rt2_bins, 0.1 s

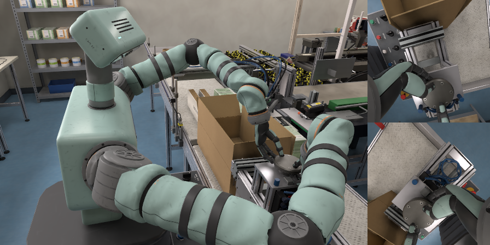R 515 -151 331, 11 88 -46, -6 -45 -89, 7, tips 13 38 101, 17 59 107, 3 58 107. L 508 -89 331, 45 -76 -47, 23 -41 88, 6, tips 14 -38 101, 17 -57 107, 0 -56 108. Base. Camera 68 -666 780, 22 86 -46, 97 -24 0

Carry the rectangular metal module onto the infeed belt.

0 128 127 116 128 128 128 255 128 128 128 128 128 128 128 128 128 128 127 116 128 128 128 254 128 128 128 128 128 128 128 128 128 128 128 128
